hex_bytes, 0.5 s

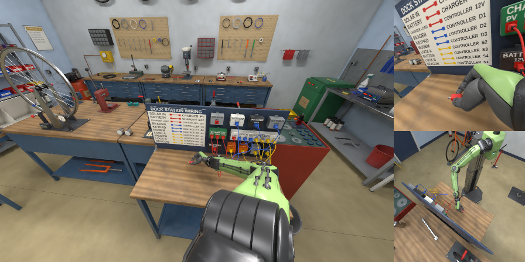R -30 691 606, -75 67 4, 2 -5 100, 3, tips 16 34 124, 16 58 125, 6 45 62, -10 44 56. Base. Head -60 36. Camera 791, 0 58 81, 100 0 0

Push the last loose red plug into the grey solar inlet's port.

8E389A7836A87179C4FFF7FF80E7F68007E67F4800800800800800800800800800800800
